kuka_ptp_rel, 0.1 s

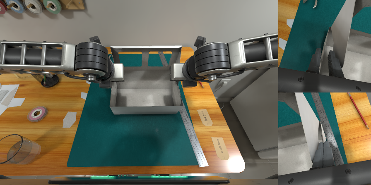R joints 100 47 -114 130 -129 72 94, 428 -156 869, 53 0 -85, 0 -100 0, 0. L joints 80 37 -92 127 -132 91 93, 420 105 873, 51 3 -86, 4 -100 -2, 18. Torso joints 353. Base. Head 0 54. Camera 113 0 1215, 58 0 -81, 0 -100 0

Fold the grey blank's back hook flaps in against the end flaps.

R: GRIP(0.9)
L: PTP_REL {A1 0.89, A2 0.25, A3 1.15, A4 1.45, A5 1.65, A6 1.41, A7 0.39}
L: GRIP(18.0)
